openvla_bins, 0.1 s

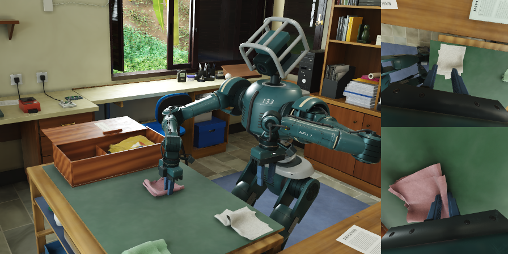R -89 255 1535, -10 92 39, 57 37 -73, 16. L 251 179 1276, -3 95 32, -86 14 -49, 34. Base. Camera 764, 3 -95 -32

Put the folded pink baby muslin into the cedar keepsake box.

127 128 129 128 127 129 30 128 128 128 128 128 128 78 128 128 128
